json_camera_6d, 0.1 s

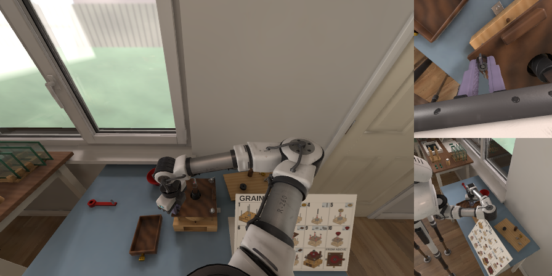R -122 276 568, 0 80 60, 43 -54 72, 15. Base. Camera 721, 0 -80 -60
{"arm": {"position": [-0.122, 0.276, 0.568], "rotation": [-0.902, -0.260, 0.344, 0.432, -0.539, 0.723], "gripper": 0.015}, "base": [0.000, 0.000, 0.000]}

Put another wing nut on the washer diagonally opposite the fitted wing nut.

{"arm": {"position": [-0.122, 0.277, 0.570], "rotation": [-0.652, -0.456, 0.606, 0.758, -0.390, 0.523], "gripper": 0.000}, "base": [0.000, 0.000, 0.000]}
